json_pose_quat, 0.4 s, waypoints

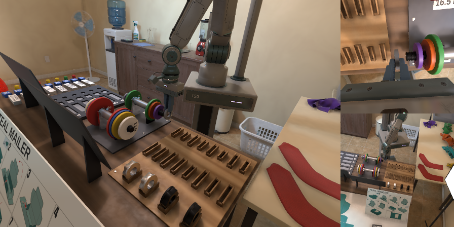R 342 -164 113, -1 2 -100, -45 -89 -1, 10. Base. Camera 1057 -20 471, -87 -16 -47, -22 97 7
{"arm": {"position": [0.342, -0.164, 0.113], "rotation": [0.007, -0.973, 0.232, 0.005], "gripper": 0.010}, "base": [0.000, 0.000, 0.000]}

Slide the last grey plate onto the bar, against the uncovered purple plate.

{"arm": {"position": [0.341, -0.168, 0.101], "rotation": [0.007, -0.973, 0.232, 0.001], "gripper": 0.000}}
